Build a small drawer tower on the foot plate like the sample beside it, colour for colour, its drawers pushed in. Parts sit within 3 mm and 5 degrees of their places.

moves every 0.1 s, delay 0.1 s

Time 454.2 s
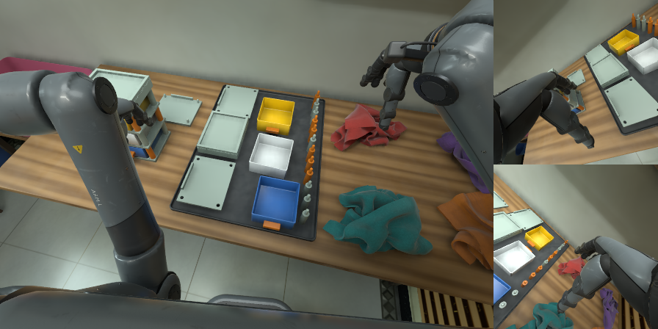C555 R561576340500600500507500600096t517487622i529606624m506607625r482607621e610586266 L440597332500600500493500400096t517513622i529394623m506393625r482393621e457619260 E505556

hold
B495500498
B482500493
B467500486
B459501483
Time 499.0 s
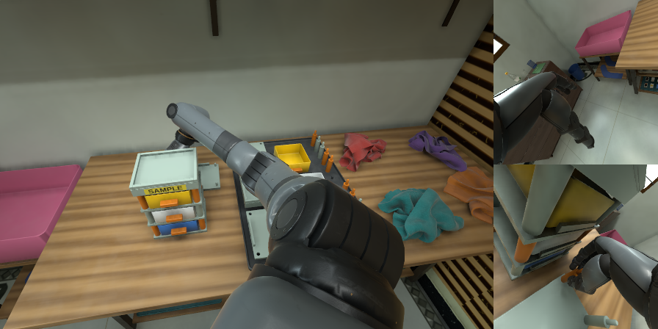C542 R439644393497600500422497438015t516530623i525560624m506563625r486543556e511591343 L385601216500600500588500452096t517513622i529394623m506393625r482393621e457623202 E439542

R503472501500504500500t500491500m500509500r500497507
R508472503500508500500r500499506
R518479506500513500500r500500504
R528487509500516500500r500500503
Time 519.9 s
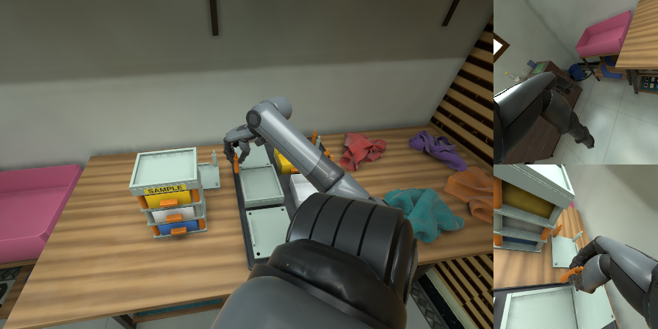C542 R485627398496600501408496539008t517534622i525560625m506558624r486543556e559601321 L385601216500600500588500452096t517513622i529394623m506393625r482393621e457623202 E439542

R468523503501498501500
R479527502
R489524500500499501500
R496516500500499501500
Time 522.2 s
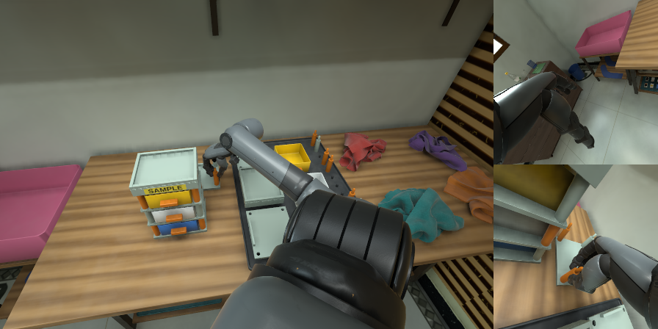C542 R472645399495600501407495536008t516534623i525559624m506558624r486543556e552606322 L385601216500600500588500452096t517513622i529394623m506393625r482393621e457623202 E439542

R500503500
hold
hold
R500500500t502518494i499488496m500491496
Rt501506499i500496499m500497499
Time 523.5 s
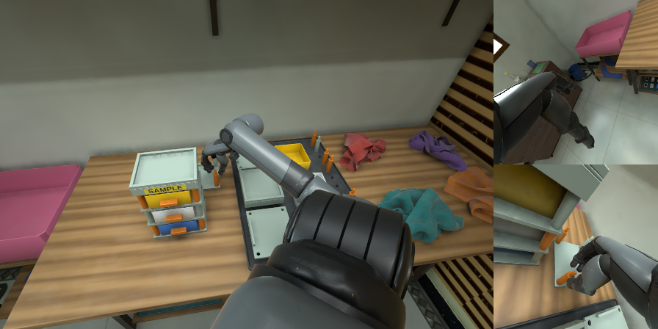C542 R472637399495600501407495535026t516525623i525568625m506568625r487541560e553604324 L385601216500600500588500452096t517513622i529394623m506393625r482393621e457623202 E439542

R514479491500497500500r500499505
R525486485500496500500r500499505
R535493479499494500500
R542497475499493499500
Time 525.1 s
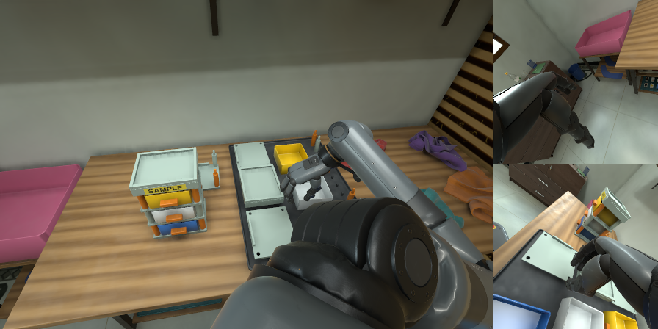C542 R542631358499600500400499493028t517525623i526569625m506569625r487540567e587592279 L385601216500600500588500452096t517513622i529394623m506393625r482393621e457623202 E439542

R538512478499493499500
R531517483499495499500
R520518489500496499500
R509516495
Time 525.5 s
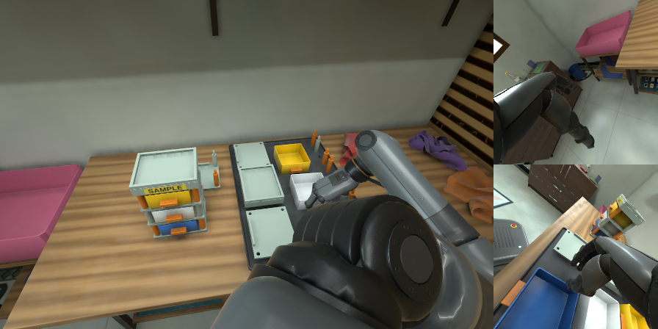C542 R555638350500600500401500484028t517525623i526569625m506569625r487540567e587590271 L385601216500600500588500452096t517513622i529394623m506393625r482393621e457623202 E439542

R503509498
hold
R500500500
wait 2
R500509500t500504500i500495500m500495500
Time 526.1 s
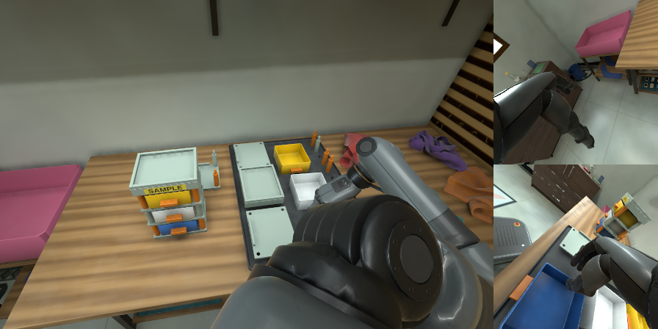C542 R556640350500600500401500484028t517525623i526569625m506569625r487540567e587590271 L385601216500600500588500452096t517513622i529394623m506393625r482393621e457623202 E439542

R500518500
R499519500i499495500m500495500
R500516500t500503501i499494500m500495500
R500511500i499495500m500495500
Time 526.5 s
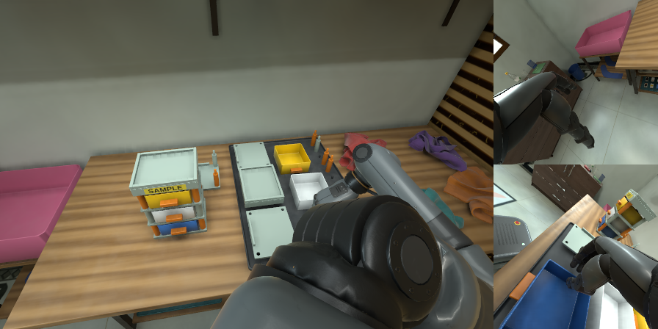C542 R556647350501600500401500484019t517528623i525564625m506564625r487540567e586592271 L385601216500600500588500452096t517513622i529394623m506393625r482393621e457623202 E439542

R500505500t500503500i499494500m500495500
Rt500506500i499494500m500495500
R500500499t500506500i499494500m500495500
Ri499494500m500495500
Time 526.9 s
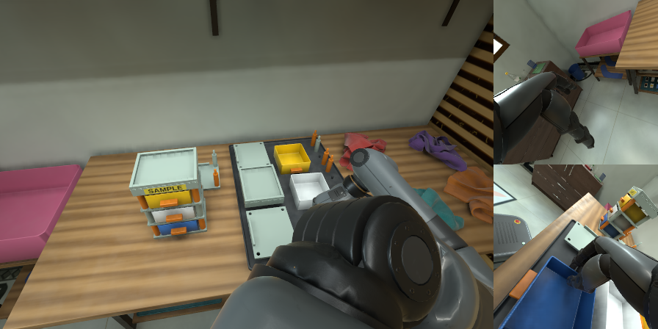C542 R556649350500600500401500484008t517533624i524557625m506558625r487540567e585593271 L385601216500600500588500452096t517513622i529394623m506393625r482393621e457623202 E439542

Rt500506500m500495500
Rt500506500m500496500
Rt500502499i500497499m500499499
Rt501514494i499491496m500494496r500500499
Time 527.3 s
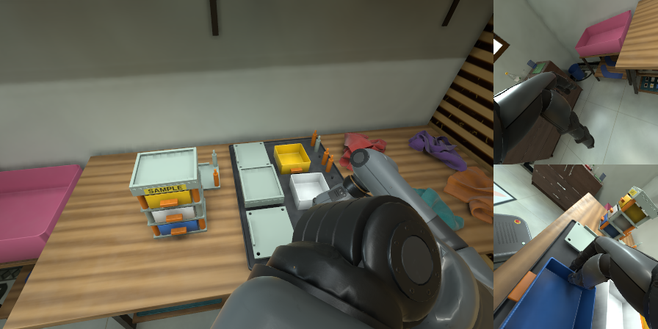C542 R556649350501600500401501484000t517537625i524553625m506553625r487540567e585593271 L385601216500600500588500452096t517513622i529394623m506393625r482393621e457623202 E439542

Rt503526488i499485493m500488493r500500497
Rt505534482i498481491m500485491
Rt505533483r500500497
R500500500r500500497
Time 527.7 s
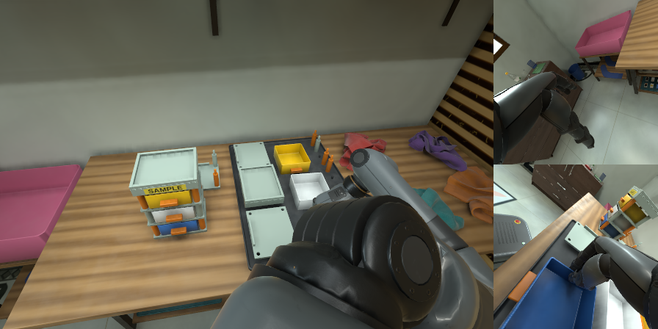C542 R556649350500600500401500484000t517539623i524552625m506552624r487540564e585593271 L385601216500600500588500452096t517513622i529394623m506393625r482393621e457623202 E439542

Rt505532484r500500497
R500498500r500500497
R499488500
R499477501r500501497
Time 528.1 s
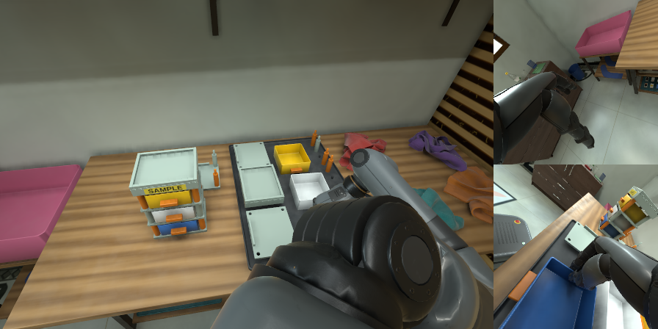C542 R556648350500600500401500484000t517539623i524552625m506552624r487540560e586592270 L385601216500600500588500452096t517513622i529394623m506393625r482393621e457623202 E439542

R497468505
R493463509
R489465515r500501498
R486470520
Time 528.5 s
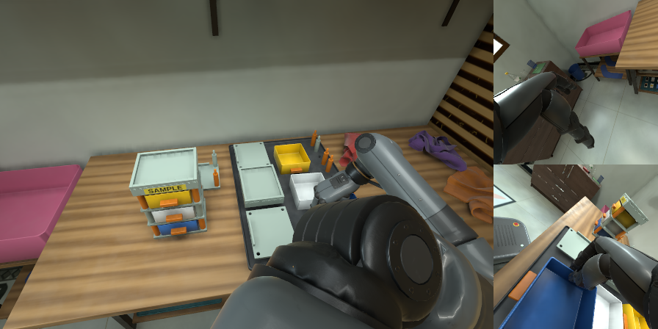C542 R554634353501600500401501484000t517539623i524552625m506552624r487541558e588589275 L385601217500600500588500452096t517513622i529394623m506393625r482393621e457623202 E439542

R481476528
R477481535
R473487539
R472493541
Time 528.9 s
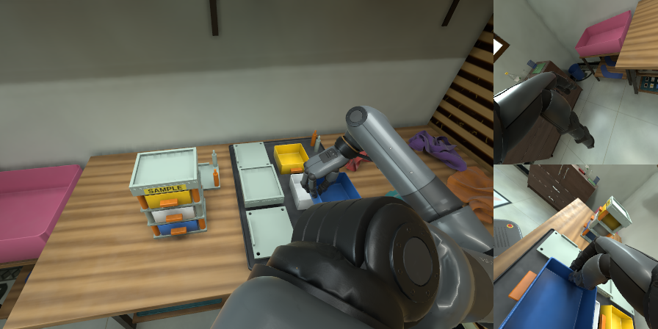C542 R545624366501600500401501484000t517539623i524552625m506552624r487542556e587588292 L385601216500600500588500452096t517513622i529394623m506393625r482393621e457623202 E439542

R471497542
R470498543
R468498542
R467498539
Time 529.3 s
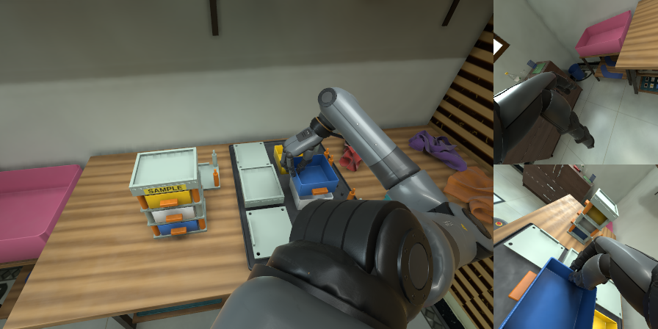C542 R530623386501600499401500483000t517539623i524552625m506552624r487542556e580587312 L385601216500600500588500452096t517513622i529394623m506393625r482393621e457623202 E439542

R464499536
R460499534501501500500
R456499530
R454499526
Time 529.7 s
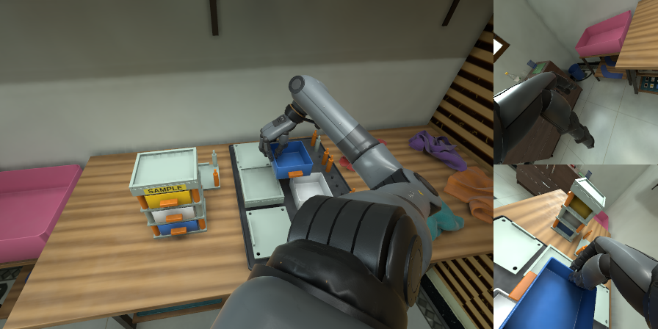C542 R515622400501600499401501484000t517539623i524552625m506552624r487542556e568585328 L385601216499600500588500452096t517513622i529394623m506393625r482393621e457623202 E439542

R452499520
R449499516
R448499510
R447499506t506532484i498481491m500486492r500501500
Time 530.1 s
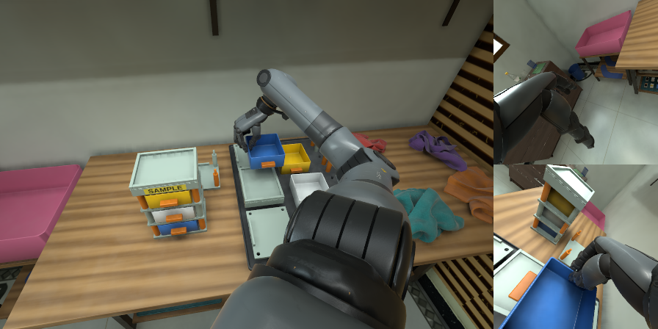C542 R494622408501600499401501484000t517539623i524552625m506552624r487542556e554583339 L385601216499600500588500452096t517513622i529394623m506393625r482393621e457623202 E439542

R447500502
R447499499500500501500
R446499496
R446499496
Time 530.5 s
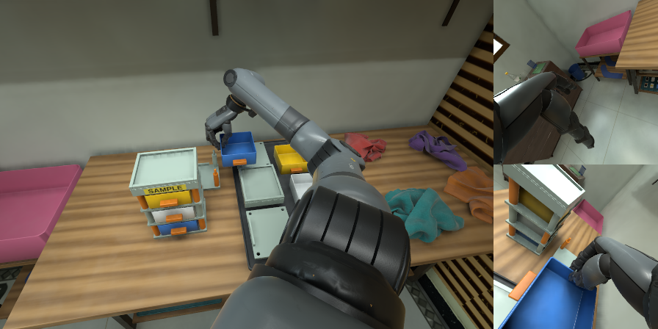C542 R471621409501600499401501484000t517539623i524552625m506552624r486543556e540583344 L385601216499600500588500452096t517513622i529394623m506393625r482393621e457623202 E439542

R447500496
R449500496500501500500
R454502496
R462506497
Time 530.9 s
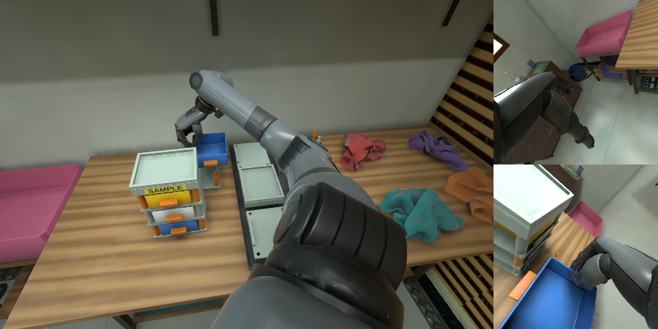C542 R448622407501600498401501484000t517539623i524552625m506552624r486543556e525583347 L385601216499600500588500452096t517513622i529394623m506393625r482393621e457623202 E439542

R476509498
R489510499
R497506500
hold
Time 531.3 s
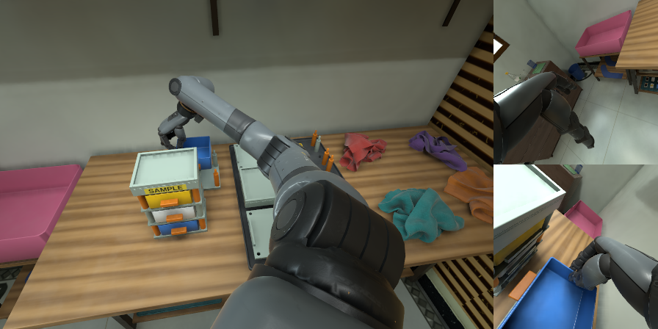C542 R439626407501600498401501484000t517539623i524552625m506552624r486543556e519584347 L385601216500600500588500452096t517513622i529394623m506393625r482393621e457623202 E439542

hold
R500500499501500500500
hold
hold
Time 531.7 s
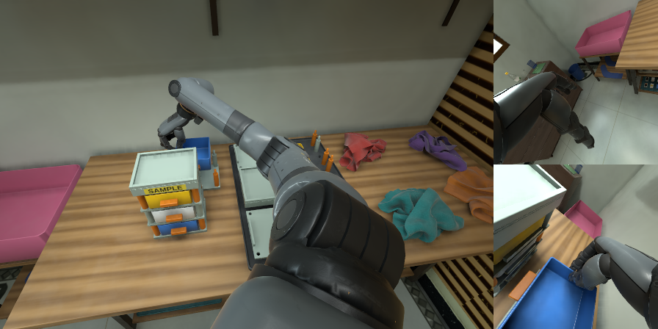C542 R438626407501600499401501485000t517539623i524552625m506552624r486543556e519584347 L385601216500600500588500452096t517513622i529394623m506393625r482393621e457623202 E439542

hold
R500503500499500500500
R500508499498499500500
R500511499
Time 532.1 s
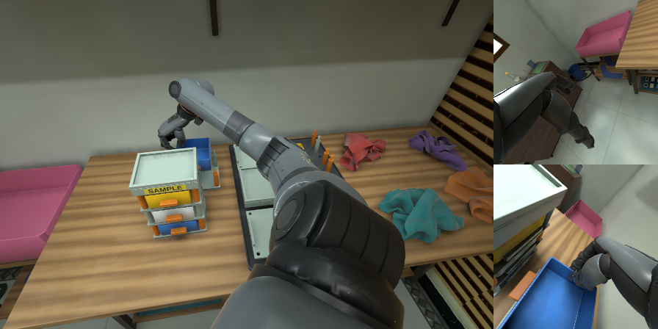C542 R438627406501600498401500484000t517539623i524552625m506552624r486543556e518585347 L385601216500600500588500452096t517513622i529394623m506393625r482393621e457623202 E439542

R500512500
R501512500
R500513500
R500515500
